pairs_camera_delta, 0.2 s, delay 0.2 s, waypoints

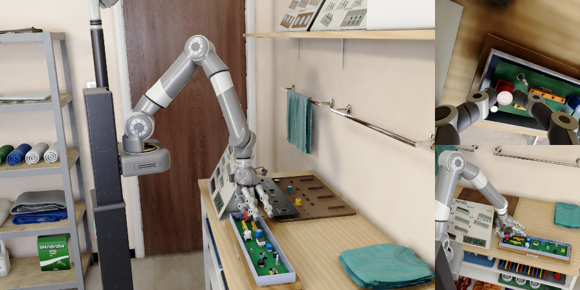R 114 252 1624, 7 99 11, 44 6 -89, 18, tips 0 -26 175, 30 115 164, 0 16 177, -30 115 164. Base. Camera 738, -4 -97 -26

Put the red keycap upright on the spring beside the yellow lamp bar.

position x=-1 y=+6 z=+3 rotation rx=+1.1 ry=-0.3 rz=+0.6 grip=-14 thumb thumb_x=+0 thumb_y=+11 thumb_z=-3 index index_x=+0 index_y=+0 index_z=+0 middle middle_x=+0 middle_y=-14 middle_z=-6 ring ring_x=+0 ring_y=+0 ring_z=+0 | base forward=+0 left=+0 turn_left=+0.0
